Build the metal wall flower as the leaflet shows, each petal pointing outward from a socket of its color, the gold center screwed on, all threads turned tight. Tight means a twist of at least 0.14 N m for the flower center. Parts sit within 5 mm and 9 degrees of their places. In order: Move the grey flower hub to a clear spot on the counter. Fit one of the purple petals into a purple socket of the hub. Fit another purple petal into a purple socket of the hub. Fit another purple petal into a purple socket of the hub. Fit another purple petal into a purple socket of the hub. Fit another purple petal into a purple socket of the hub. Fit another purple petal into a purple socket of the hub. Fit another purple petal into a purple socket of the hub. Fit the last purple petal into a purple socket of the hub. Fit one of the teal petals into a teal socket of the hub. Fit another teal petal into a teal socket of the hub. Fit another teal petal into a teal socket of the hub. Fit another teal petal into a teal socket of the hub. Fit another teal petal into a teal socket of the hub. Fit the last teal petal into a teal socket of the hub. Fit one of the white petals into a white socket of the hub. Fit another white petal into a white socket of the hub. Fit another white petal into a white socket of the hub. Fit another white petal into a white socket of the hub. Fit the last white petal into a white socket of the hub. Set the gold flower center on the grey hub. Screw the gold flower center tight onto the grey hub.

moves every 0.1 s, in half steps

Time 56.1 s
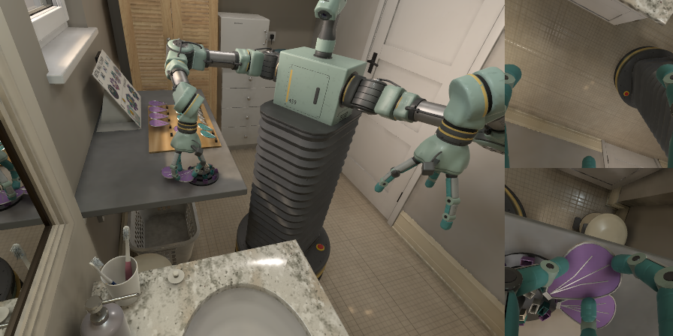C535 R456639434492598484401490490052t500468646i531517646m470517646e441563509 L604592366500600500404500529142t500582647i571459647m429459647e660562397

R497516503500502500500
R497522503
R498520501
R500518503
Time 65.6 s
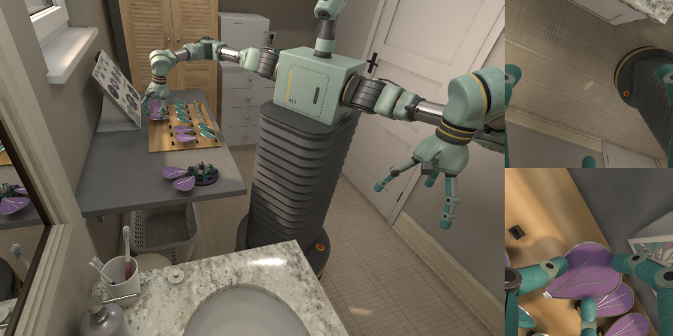C535 R401637542484599495426491567052t500468646i531517646m470517646e455575600 L603592366500600500404500529142t500582647i571459647m429459647e660562397

R531404460502486499500
R555422426503474497500
R576450392503460497500
R590472372505448496500
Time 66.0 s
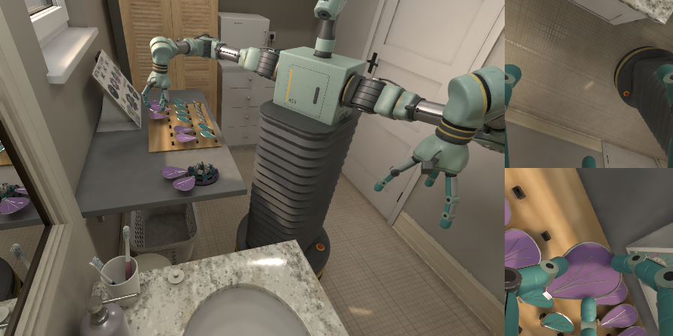C535 R407624533485599494419491558052t500468646i531517646m470517646e452572597 L603592367500600500404500529142t500582647i571459647m429459647e660562397

R598488362505440496500e454462426
R602494361503436495500e451456413
R602496361502434496500e452454404
R604498363502434496500e452456393
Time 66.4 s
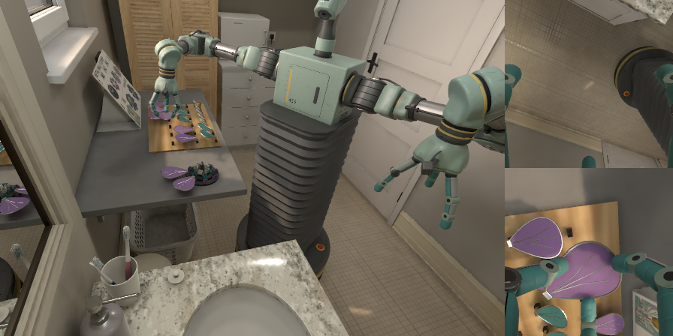C535 R422623511489599492404492528052t500468646i531517646m470517646e445566585 L603592366500600500404500529142t500582647i571459647m429459647e660562397

R602498361500434497500e455462380
R602498361499434496500e460462371
R601498360497434497500
R602498361497434497500
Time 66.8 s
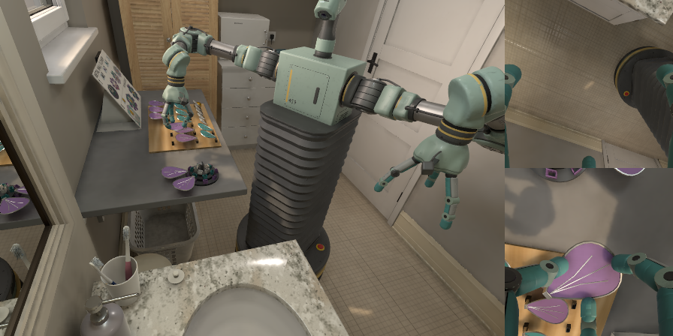C535 R438623489494599489400493493052t500468646i531517646m470517646e438560566 L603592366500600500404500529142t500582647i571459647m429459647e660562397

R602498361496434498500
R602498361496434498500
R601500360494434500500
R601500360494434500500
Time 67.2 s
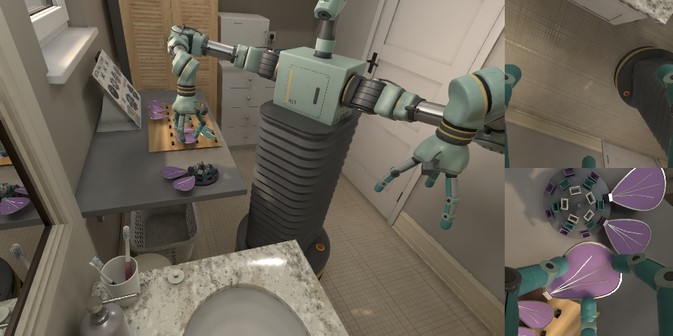C535 R453623467499599487409493459052t500468646i531517646m470517646e435557542 L603592366500600500404500529142t500582647i571459647m429459647e660562397

R599498361492434499500
R599500364492438499500
R593512372493448501500
R585530387494460500500
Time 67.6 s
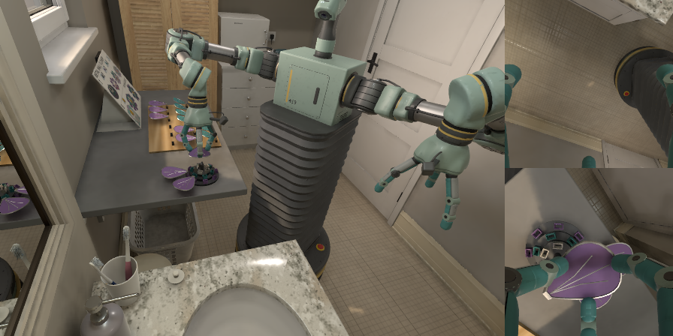C535 R468624445504599484428491431052t500468646i531517646m470517646e439556519 L604592366500600500404500529142t500582647i571459647m429459647e660562397

R561554418496474501500
R539574450
R517576480497494500500
R506568495
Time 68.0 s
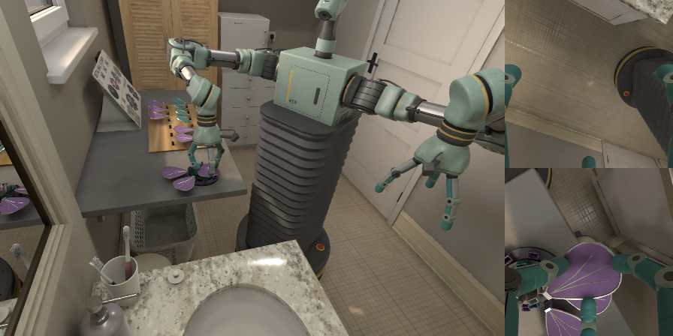C535 R476634434505598483436490424052t500468646i531517646m470517646e442562506 L604592366500600500404500529142t500582647i571459647m429459647e660562397

R501544502
hold
hold
R501500502
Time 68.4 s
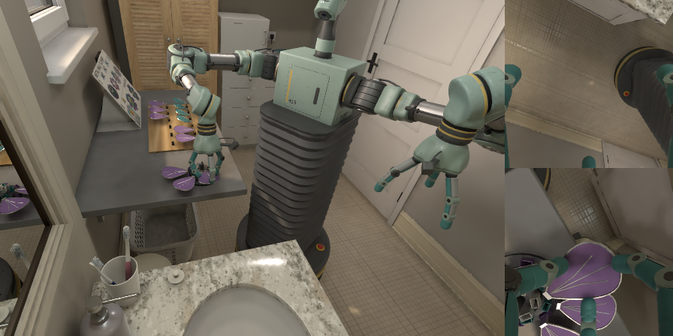C535 R476640433506598483436490424052t500468646i531517646m470517646e442566505 L604592366500600500404500529142t500582647i571459647m429459647e660562397

hold
R500498503
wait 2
R498498504
R497498505
hold
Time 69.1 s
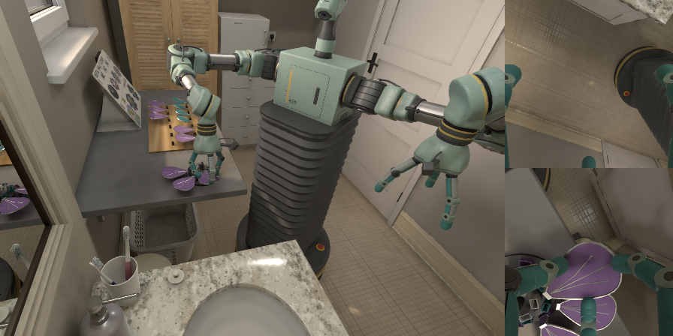C535 R476640433506598482436490424052t500468646i531517646m470517646e442566505 L604592366500600500404500529142t500582647i571459647m429459647e660562397

hold
hold
hold
R501504502
R501512502
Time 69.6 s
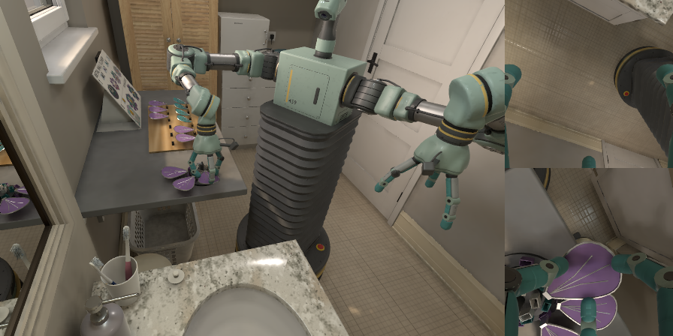C535 R476640434506598482436490424052t500468646i531517646m470517646e442566506 L604592366500600500404500529142t500582647i571459647m429459647e660562397

R501518502
R500518503
R500516503
R500512503
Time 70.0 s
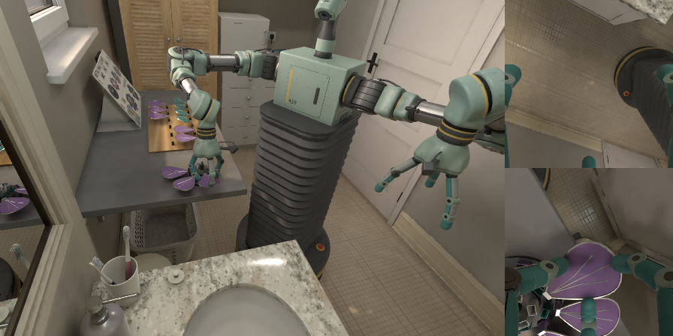C535 R476643434506598483436490424052t500468646i531517646m470517646e442568505 L604592366500600500404500529142t500582647i571459647m429459647e660562397

R500510503
R500510503
hold
hold
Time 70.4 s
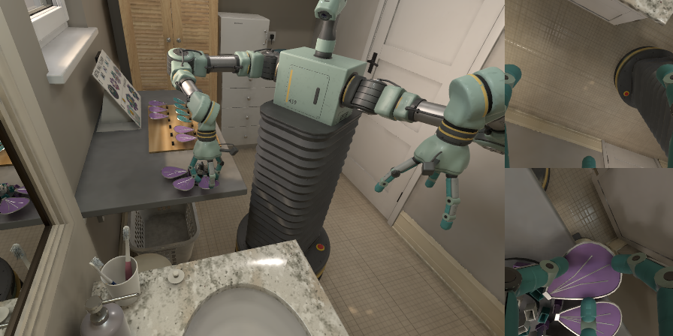C535 R476645434506598483436490424052t500468646i531517646m470517646e442569505 L604592366500600500404500529142t500582647i571459647m429459647e660562397

hold
R500498503
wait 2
R500502503
R500506503
R500510503
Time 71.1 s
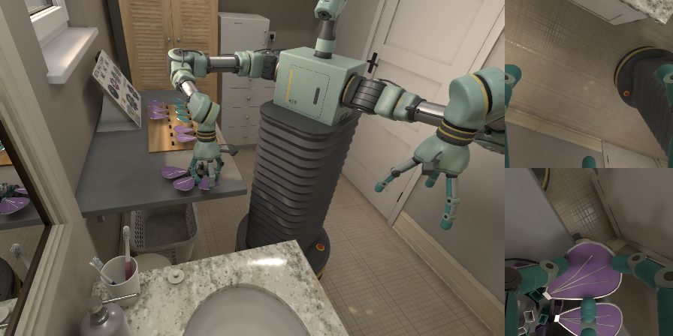C535 R476646433506598483436490424052t500468646i531517646m470517646e442570505 L604592366500600500404500529142t500582647i571459647m429459647e660562397

R500510503t500508497
Rt500505498i490495497m510495497
Rt500498500i498500499m502500499
Rt500493501i503503500m496503501
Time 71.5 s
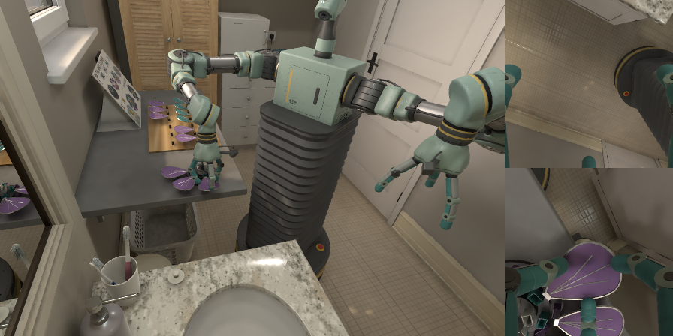C535 R476647433506598483436490424053t500467645i531517646m470517646e442571505 L604592366500600500404500529142t500582647i571459647m429459647e660562397

Rt500492501i504504500m495504501
Rt500492501i504503501m494504501
Rt500497500m497502500
Rm499500500
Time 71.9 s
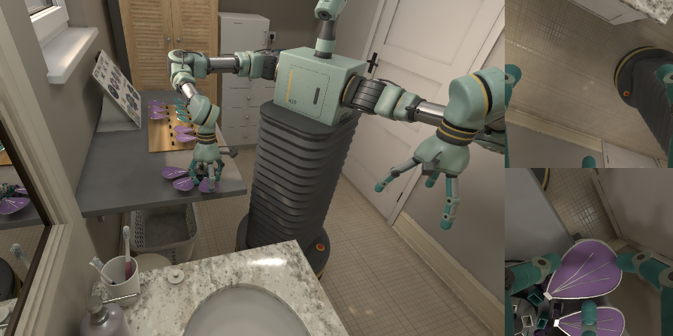C535 R476647434506598483436490424066t500459646i535520647m465521647e442571505 L604592366500600500404500529142t500582647i571459647m429459647e660562397

R500494503
R500480506
R497460508
R491436513502504499500
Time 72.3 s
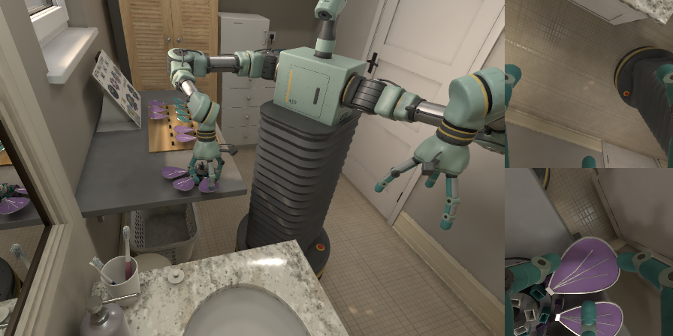C535 R476644434505598483436490424066t500459646i535521647m465520647e442569505 L604592366500600500404500529142t500582647i571459647m429459647e660562397

R483418517502514499500
R470408521506546498500
R457410524510582496500t500499500i501500499m499501500
R441422530512610495500
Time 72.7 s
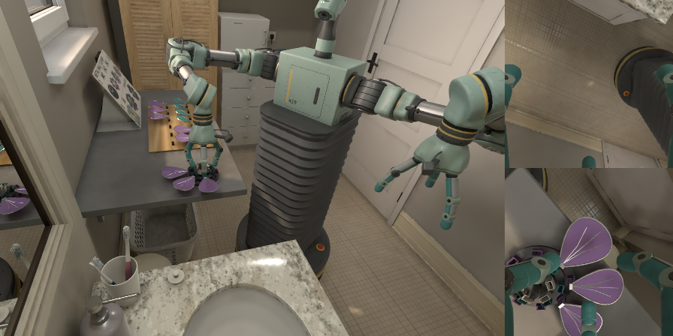C535 R471631437503599485419493442066t500459646i535520647m464520647e441562509 L604592366500600500404500529142t500582647i571459647m429459647e660562397

R428438533510620496500
R421454537509614498500i501501500
R421468537507598499500
R441480530504568499500
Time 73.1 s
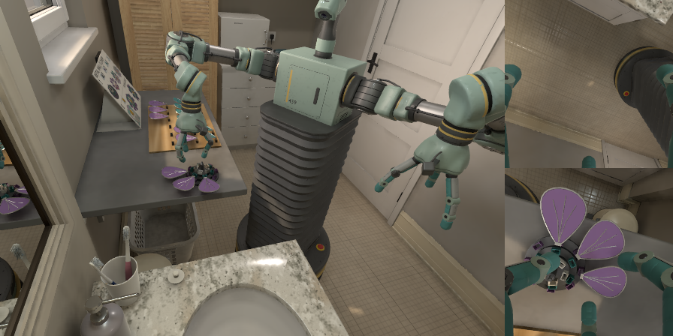C535 R459624442497599490400496498068t500458646i536521646m464521647e440557514 L604592366500600500404500529142t500582647i571459647m429459647e660562397

R466488519503538500500
hold
R495496504
hold
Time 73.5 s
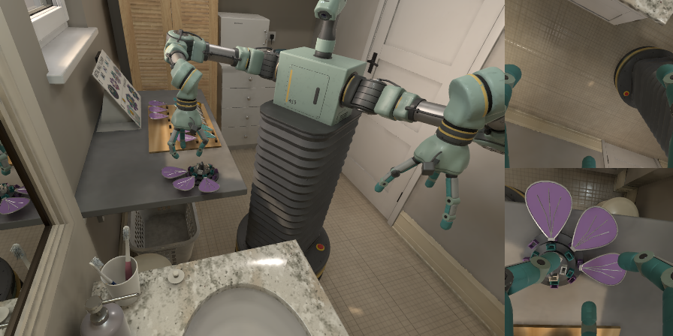C535 R456623443496600491400496509068t500458646i536521646m464521647e439556516 L604592366500600500404500529142t500582647i571459647m429459647e660562397

hold
B499499499
B493495495
B483487486
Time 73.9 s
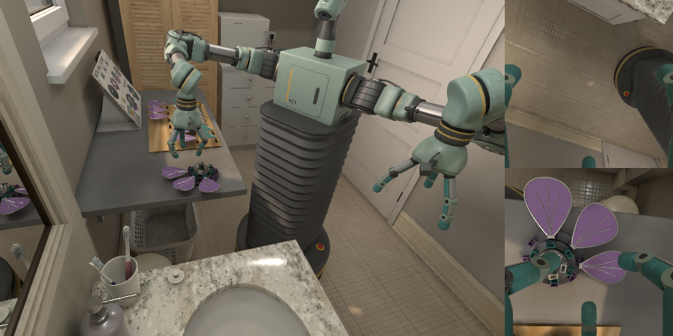C535 R455624446495600492401496509068t500458646i536521646m464521647e439556518 L602593367500600501404500529142t500582647i571459647m429459647e659562398

B470477476
B460469468
B454465464
B453464463
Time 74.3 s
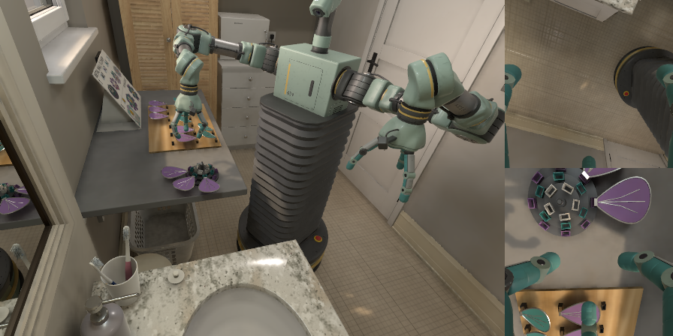C535 R451623480495599491402496519068t500458646i536521646m464521647e441556549 L590591388500600500408500538142t500582647i571459647m429459647e651562410

B456467465
B463472471
B473480479
B486490489
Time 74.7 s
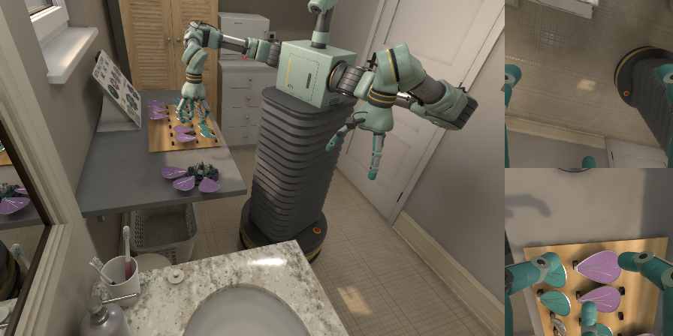C535 R450623506494599491403496526068t500458646i536521646m464521647e446556578 L582591405500600500411500545142t500582647i571459647m429459647e643562423

hold
hold
hold
hold
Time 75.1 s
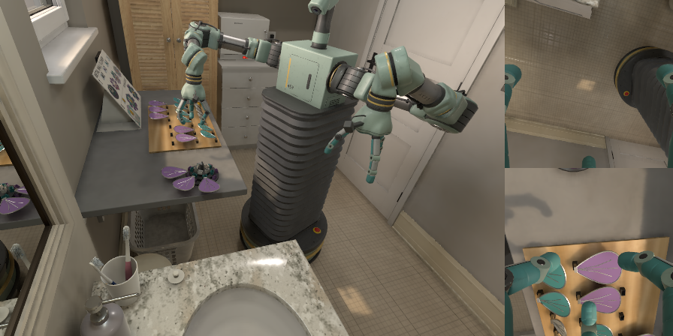C535 R450624504494600493403496526068t500458646i536521646m464521647e447557580 L581593402500600501411500545142t500582647i571459647m429459647e642562424

hold
hold
hold
hold
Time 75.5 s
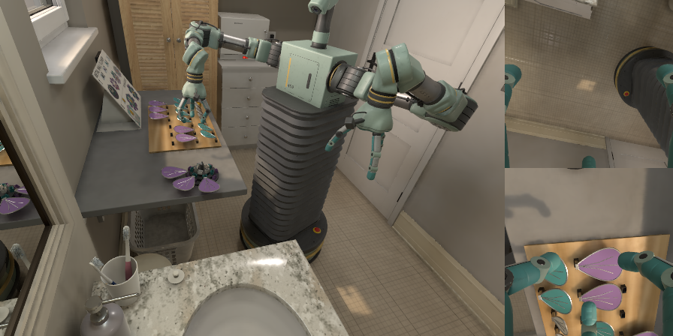C535 R450623506494599492404496526068t500458646i536521646m464521647e447556580 L582592404500600500411500545142t500582647i571459647m429459647e643562424

R481508511500510500500
R463516524500522500500
R449536536501550502500
R448554537501570502500 L501494507
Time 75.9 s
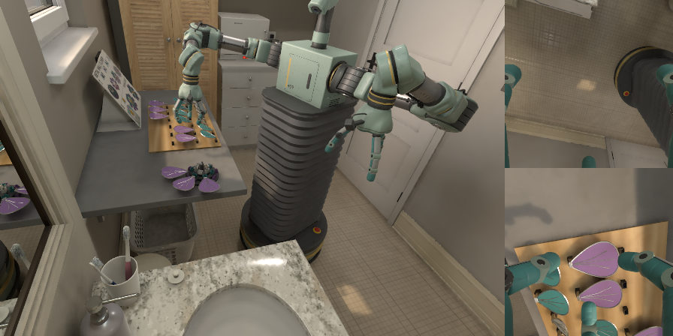C535 R445627509493600493408496540068t500458646i536521646m464521647e446558583 L582592403500600500411500545142t500582647i571459647m429459647e643562424

R455568531501572504500
R464570523500558503500
R478566514500536503500
R487556509
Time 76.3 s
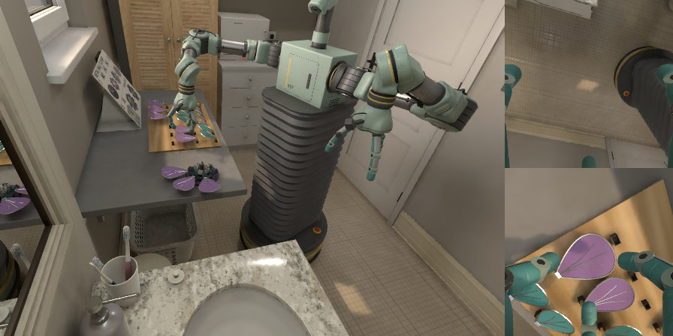C535 R439637512490599496424495565068t500458646i536521646m464521647e445565584 L582592403500600500411500545142t500582647i571459647m429459647e643562424

R494536505
hold
R500506503
hold
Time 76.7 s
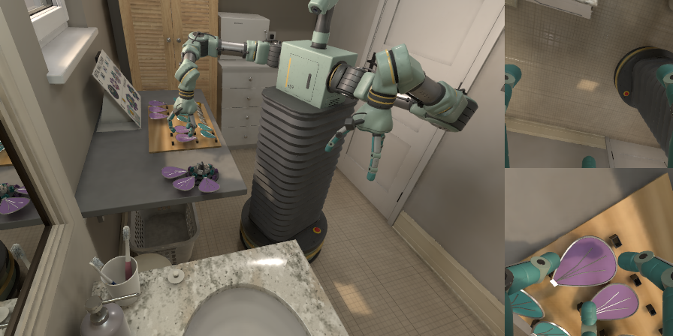C535 R439641512490599497426494567068t500458646i536521646m464521647e445568583 L582592404500600500411500545142t500582647i571459647m429459647e643562424

hold
hold
R498512504
R498524504
R497532505
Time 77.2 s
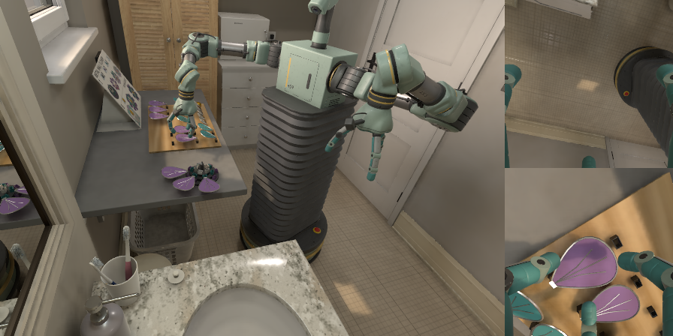C535 R439643513490599497426494567068t500458646i536521646m464521647e445569583 L582592404500600500411500545142t500582647i571459647m429459647e643562424

R497530503
R497524503
R498516501
R500508503
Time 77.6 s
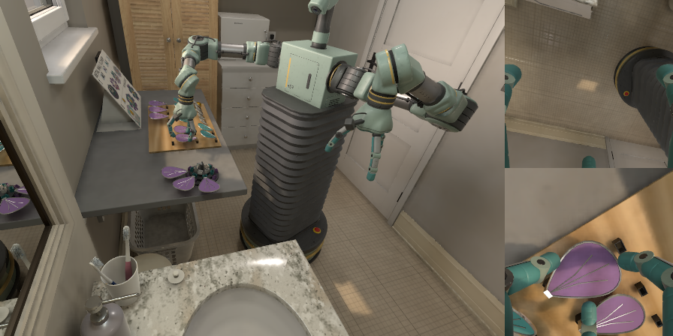C535 R438647513490599497426494567068t500458646i536521646m464521647e445571583 L582592404500600500411500545142t500582647i571459647m429459647e643562424

hold
hold
Rt500504500i497498500m504498500
Ri496498500m504497500
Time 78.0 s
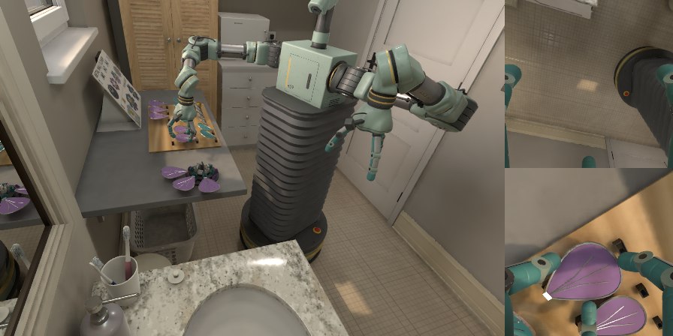C535 R438648513490599497426494567065t500460646i535520646m465520647e445572583 L582592404500600500411500545142t500582647i571459647m429459647e643562424

Rt500504500i496498500m504497500
Rt500504500i496498500m504497500
Rt500499500i496498500m501500500
Rt500503499i495497499m505497498
R500500503t500507499i492495498m509495498
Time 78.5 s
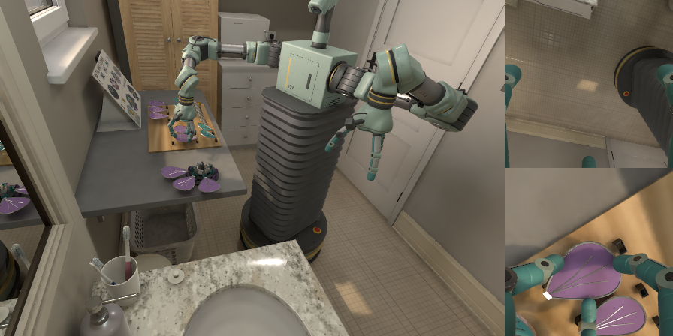C535 R438648513489599497426494567056t500463646i531518646m469518646e445572583 L582592404500600500411500545142t500582647i571459647m429459647e643562424

Rt500508499i492495498m510494498
Rt500506499i491495498m509495498
Rt500505498i490495497m510495497
Rt500506498i489494496m511494496
Rt500507498i488493496m513493496
Rt500508498i487493496m514493496
R501500502498500501500i486492495m515492495
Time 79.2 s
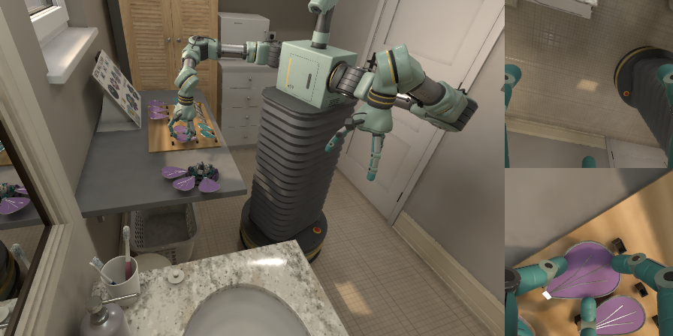C535 R438648513490599497426494567052t500467646i531517646m470517646e445571583 L582592404500600500411500545142t500582647i571459647m429459647e643562424

R504496502498500507500t500509497
R505492503495500512500
R505486503495500512500
R505482503
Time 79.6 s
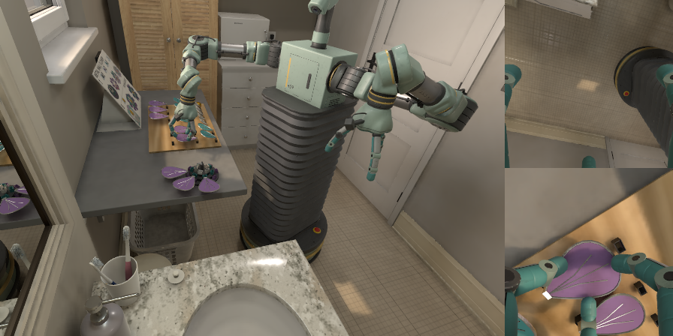C535 R438647513485599496426492567052t500467646i531517646m470517646e445571584 L582592404500600500411500545142t500582647i571459647m429459647e643562424

R503474503
R501466502
R501450502
R501432502
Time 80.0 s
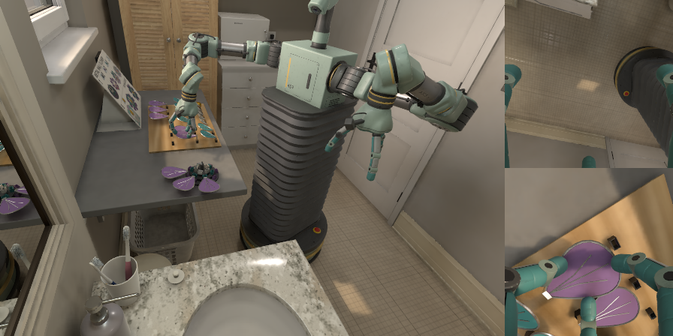C535 R438643513483598495426491567052t500467646i531517646m470517646e445568584 L582592404500600500411500545142t500582647i571459647m429459647e643562424

R502410496500506500500
R500396482500516500500
R499404438502538499500
R498426391502558499500
